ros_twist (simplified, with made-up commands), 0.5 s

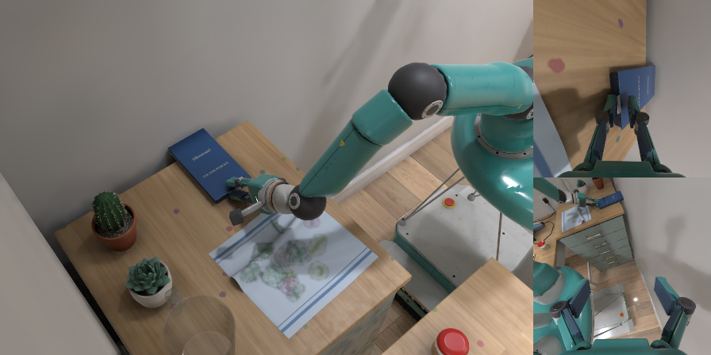R 420 -13 271, 5 76 -64, 96 -22 -19, 96. L 348 711 27, 81 17 -56, 58 -10 81, 19. Camera -254 1082 1012, 47 -36 -80, -62 -78 -1

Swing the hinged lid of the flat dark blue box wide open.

right_twist: {linear: {x: 0.000, y: 0.000, z: 0.000}, angular: {x: 0.00, y: 0.00, z: 0.00}}
right_gripper: {position: 0.096}
left_twist: {linear: {x: 0.002, y: -0.007, z: 0.004}, angular: {x: 0.31, y: -0.01, z: 0.00}}
left_gripper: {position: 0.017}
